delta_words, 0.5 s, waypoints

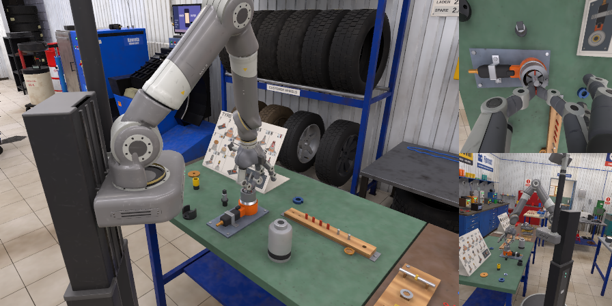R 69 617 1092, 6 99 13, 73 -13 67, 0, tips 0 -11 176, 30 95 176, 0 10 177, -30 95 176. Base. Camera 752, -1 40 91, 100 2 0

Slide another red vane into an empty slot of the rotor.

R down 5 away 1 tipaway 0 open 1t500498500i500500500m500503501r500500500 B500500500
